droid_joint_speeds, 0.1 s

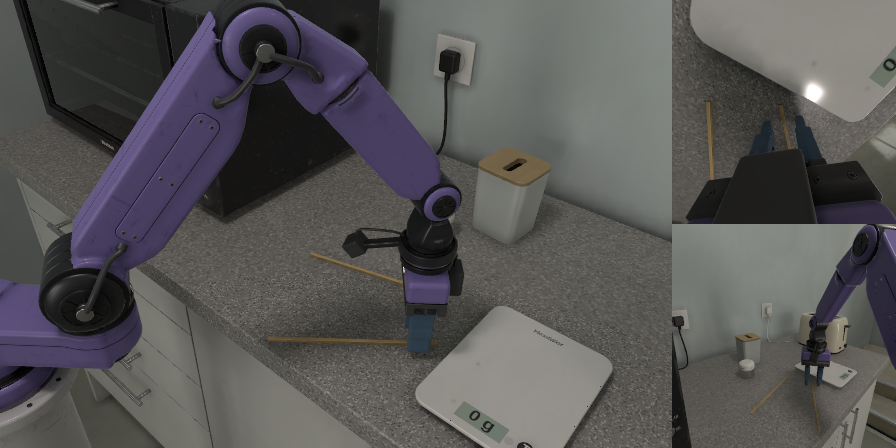R joints 51 -20 34 107 0 38 20, 406 -296 26, 0 0 -100, -77 -63 0, 32. Camera -85 -583 596, 61 54 -58, 66 -75 1

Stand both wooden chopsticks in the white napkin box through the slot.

[0.00, 0.00, 0.08, 0.01, 0.00, -0.09, 0.00, 0.66]
